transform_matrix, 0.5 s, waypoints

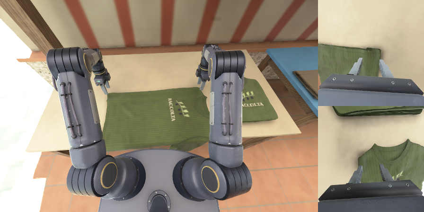R 590 -266 90, -18 -2 -98, -98 -6 18, 50. L 552 338 89, -18 -1 -98, 98 6 -18, 50. Base. Camera 44 1 731, 52 0 -86, 1 -100 0
right matrix: 0.064 -0.981 -0.183 0.590 -0.998 -0.062 -0.016 -0.266 0.005 0.184 -0.983 0.090; gripper: 0.050
left matrix: -0.058 0.981 -0.185 0.552 0.998 0.058 -0.007 0.338 0.004 -0.185 -0.983 0.089; gripper: 0.050
base: 0.000 0.000 0.000

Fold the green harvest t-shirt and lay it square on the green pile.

right matrix: 0.063 -0.998 -0.015 0.473 -0.998 -0.063 -0.002 -0.273 0.001 0.015 -1.000 0.141; gripper: 0.051
left matrix: -0.057 0.998 -0.018 0.434 0.998 0.057 -0.002 0.331 -0.001 -0.019 -1.000 0.142
